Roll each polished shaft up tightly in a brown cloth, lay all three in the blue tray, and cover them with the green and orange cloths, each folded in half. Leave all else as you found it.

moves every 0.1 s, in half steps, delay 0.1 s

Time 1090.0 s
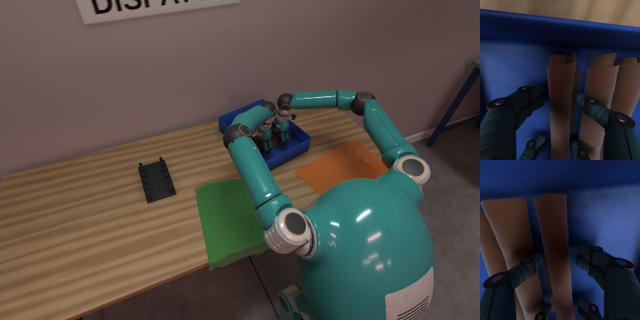C547 R548738512494599510556512418050t500466645i512533647m488532646e622667484 L528739496494599511444488582048t500533646i512468647m488468646e501660424

hold
hold
R500500500t500508500i500491500m500492500 Lt500491500i500509500m500508500
Rt500511500i500488500m500488500 Lt500488500i500512500m500512500
Rt500511500i500488500m500488500 Lt500488500i500512500m500512500
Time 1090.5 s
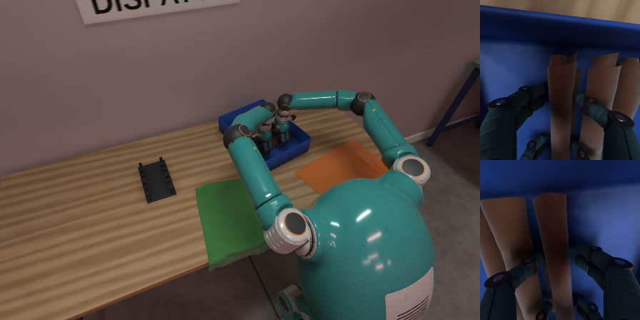C547 R548738512494599510555512418038t500471645i512527647m488527646e622667484 L528739496494599511444488582036t500527646i512474647m488473646e501660424

Rt500511500i500488500m500488500 Lt500488500i500512500m500512500
Rt500509500i500496500m500493500 Lt500494498i500505498m500504499
Rt500513496i500490497m500490497 Lt500480492i500516494m500515495
Rt500527489i500480492m500479492 Lt500468484i500525489m500524490
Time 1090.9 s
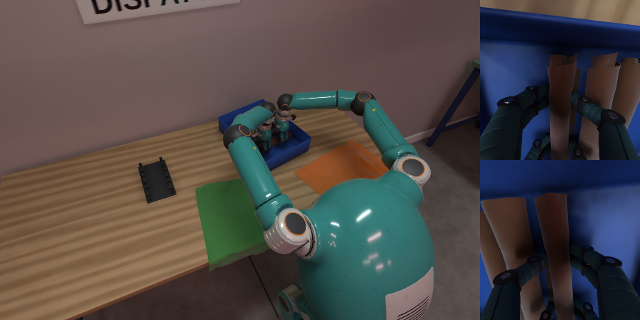C547 R548738512494599510555512418029t500475647i512521647m488522648e622667484 L528739496494599511444488582029t500524646i512478647m488478647e501660424

Rt500535482i500473488m500472488 Lt500464482i500528488m500527489
hold
Li500527489
Lt500466483
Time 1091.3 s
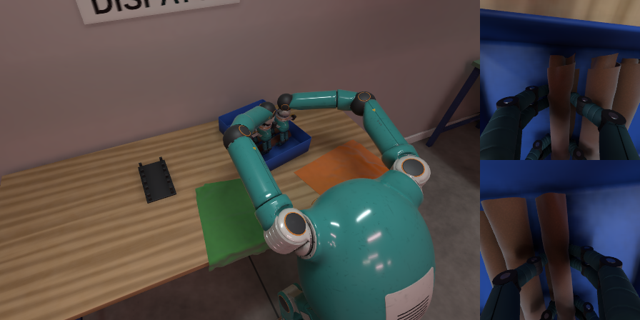C547 R548737512494599511555512418028t500475646i512519646m488522647e622667484 L528739496494599511444488582027t500522646i512479647m488478647e501660424

L500502503t500469485i500525491m500525491
Lt500466483i500527489m500527489
R500504500
R500504500
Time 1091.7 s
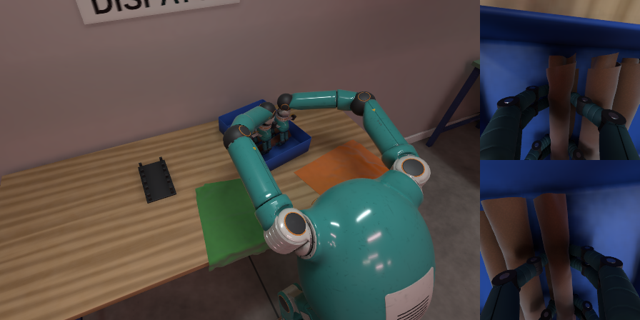C547 R548737512494599510556512418028t500476645i512520646m488522647e622667484 L528739496494599511444488582027t500522646i512479647m488478647e501661424

hold
hold
Lt500468484i500525490m500525490
R500506503 Lt500467484m500526490
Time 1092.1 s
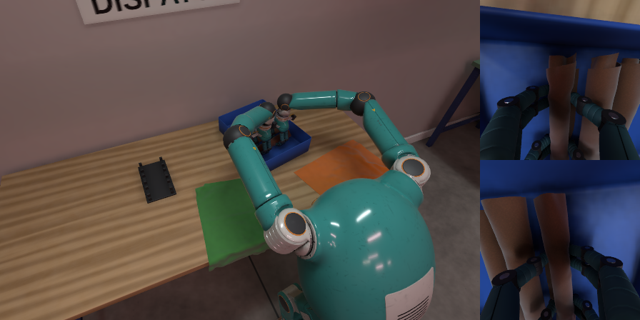C547 R548737511494599511556512418028t500476645i512520646m488522647e621667483 L528739496494599511444488582027t500522646i512480647m488478647e501661424

Lt500466483i500526489m500527489
hold
L500500503499500502500
hold
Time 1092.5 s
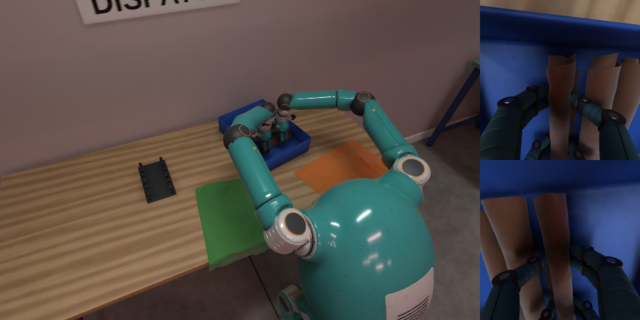C547 R548737512494599510556512418028t500476645i512520646m488522647e621667483 L528739496494599510444488582027t500523646i512480647m488478647e501661424

hold
hold
hold
hold
hold
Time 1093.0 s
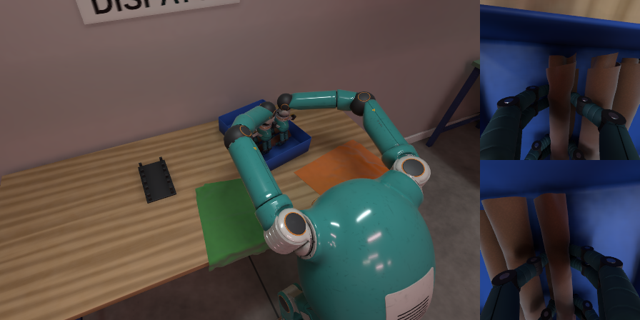C547 R548737512494599510556512418028t500476645i512520646m488522647e621667483 L528739496493599510444488582027t500523646i512480647m488478647e502661425

R502502501 L500498500
R502500501 L500494500498500499500
R503496500497500500500 L500490500
R503492497 L501488498
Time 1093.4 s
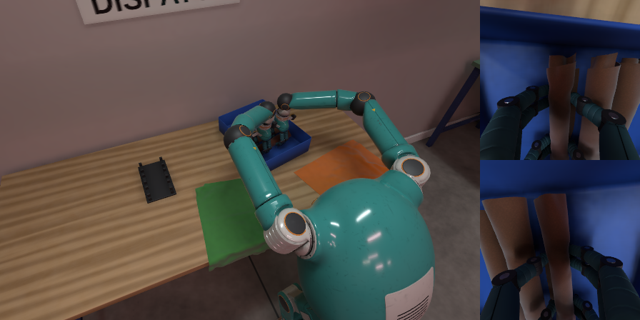C547 R548737512494599510556511418028t500476645i512520646m488522647e622667484 L528739496494599509444489582027t500522646i512480647m488478647e502661425

R504492495497500497500 L503488497498500499500
R504494495497500497500 L502492494495500496500
R502496494495500496500 L502496494495500496500
R504496493494500495500 L504498493494500498500
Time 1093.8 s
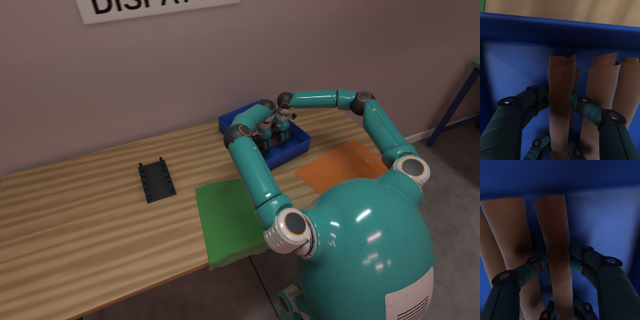C547 R548736511495600507556509418028t500476645i512520647m488522647e621667483 L529737496496600507444492583027t500522646i512480647m488478647e502660425

R505496491493500496500 L505498491493500496500
R507498492494500498500 L507498492494500495500
R505500494495500496500 L505500494495500496500
R504500493495500496500 L504500493497500497500
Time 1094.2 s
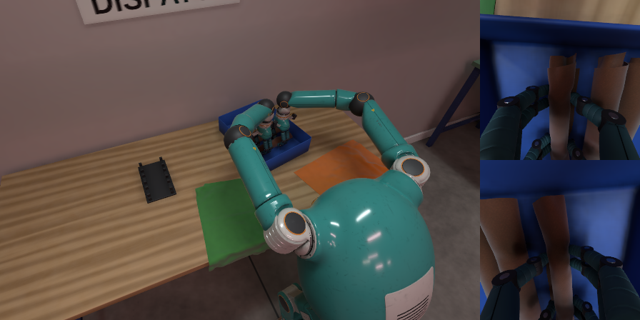C547 R550737509498600502556503417028t500476645i512520647m488522647e620667483 L530738494499600502444497583027t500523646i512480647m488478647e502662425

R504504493 L504502493497498497500
R505508494498500499500 L504504493497498497500
R505510494 L505506494
R504510495497500497500 L504506495
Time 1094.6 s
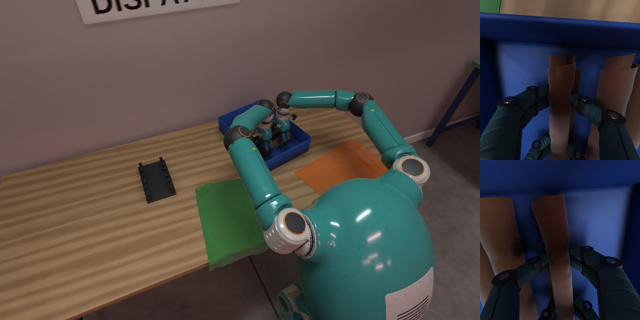C547 R550737508499600501556501417028t500476645i512520646m488522647e620668483 L530739493500600501443500582027t500523646i512480647m488478647e502663425

R503510497
hold
hold
hold
hold
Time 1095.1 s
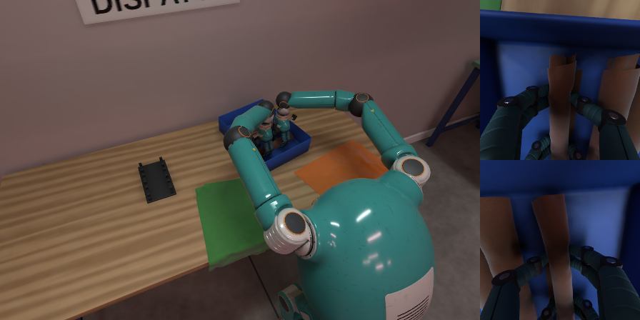C547 R550737508500600500556500417028t500476645i512520646m488522647e620668483 L531739492500600501443500582027t500523646i512480647m488478647e502663425

hold
Rt500533485i500475490m500474489 L500504500t500467484i500525490m500526490
Rt500522492i500486495m500484494 Lt500479491i500515494m500516494
Rt500503498i500503499m500501498 Lt500498498i500498499m500500499
Rt500492500i500512500m500510499 Lt500510500i500489500m500491500
Rt500490500i500513500m500511499 Lt500511500i500488500m500490500
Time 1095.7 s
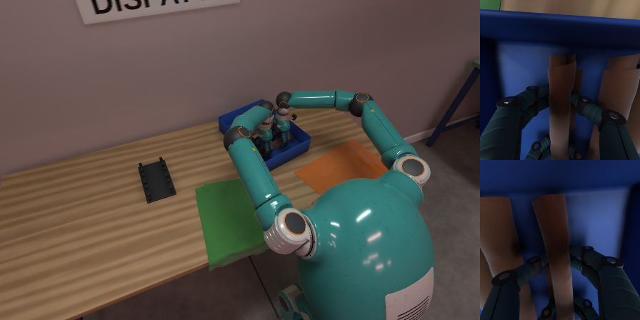C547 R550738508500600500556500417030t500475645i512522646m488523646e620668483 L531739492500600501443500582028t500523645i512478646m488476646e502663425

R501504498t500489501 Lt500512500i500489500m500490500
Rt500495500i500505500m500504500e498494499 Lt500505500i500495500m500496500
Rt500499500i500501500 Lt500501500i500499500
Rt500501500 Lm500501500
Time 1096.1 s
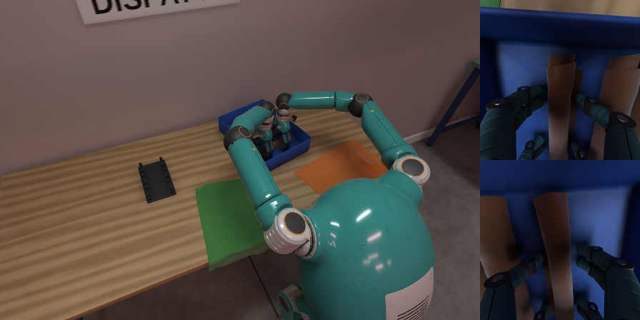C547 R551738507500600500556500417050t500465645i512533646m488533646e620668483 L531740492500600500443500582050t500534645i512467646m488467646e502663425

L500500500t500499500
Lt500499500
hold
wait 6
R500496500503498503500 L501496498502498501500
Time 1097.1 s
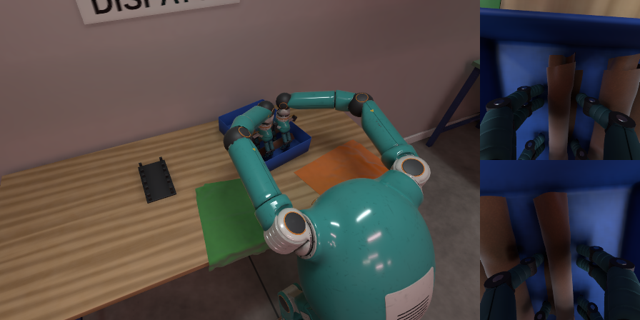C547 R551738507500600500556500417049t500466645i512533646m488533646e620668483 L531740492500600501443500582048t500533645i512468646m488468646e502663425

R500490500505496504500 L501490498505496504500
R501486498506494505500 L501486498506496505500
R501486498509494505500 L503486497508494507500
R500486500510496506500 L501486498509494508500
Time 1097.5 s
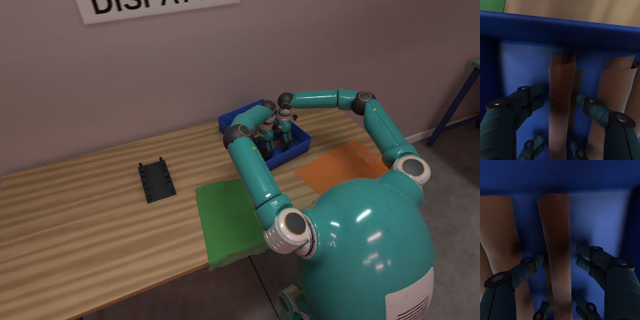C547 R551736507497600505559506420049t500466645i512533646m488533646e623666484 L531737492497600505441494580048t500533645i512468646m488468646e501659424

R500486500511496509500 L501486498510496506500
R500486500511498509500 L500486500512498508500
R500488500512500508500 L499488502511500509500
R499494502510500506500 L497494503511500509500
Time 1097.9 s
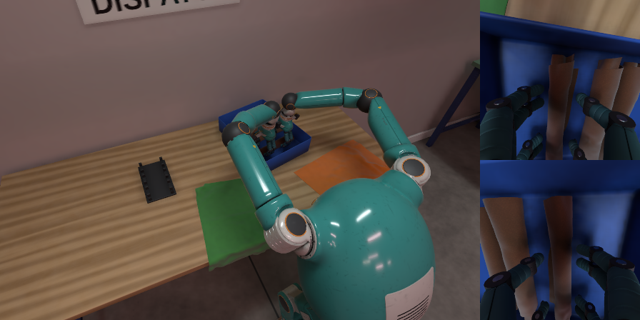C547 R550733508491599512560515421049t500466645i512533646m488533646e627663484 L531734492491599512440485578048t500533645i512468646m488468646e501656422

R496498505509500508500 L497498503509500508500
R495502506508500507500 L495502506508500507500
R495504506506500505500 L495504509506500505500
R496502505505500504500 L496502507506500502500
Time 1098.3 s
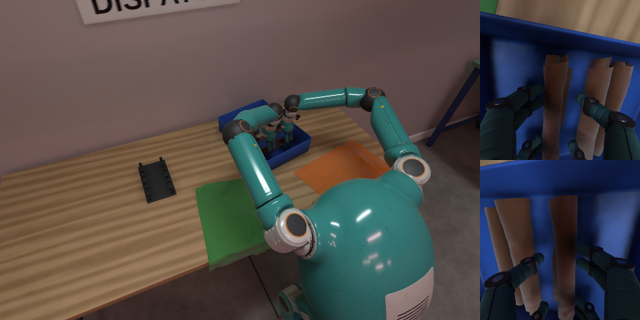C547 R549733509486597519559524423049t500466645i512533646m488533646e630663484 L530734494486597519441476577048t500533645i512468646m488468646e501653422

R496500505
R496498505 L496496502
R496496505e497494497 L496498505
R496496507502500501500e497492497 L495496506502500501500
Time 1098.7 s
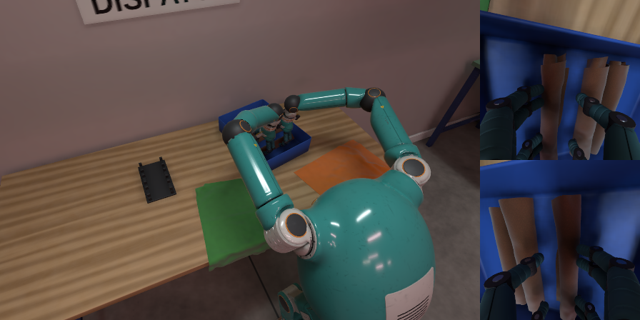C547 R549733510485597520558525423049t500466645i512533646m488533646e629662484 L529734495485597520441475577048t500533645i512468646m488468646e501653422

R495494509 L495496509
R493496508502500501500 L492496509
R492494509 L492494509502500501500
R492496512502500501500 L492496509
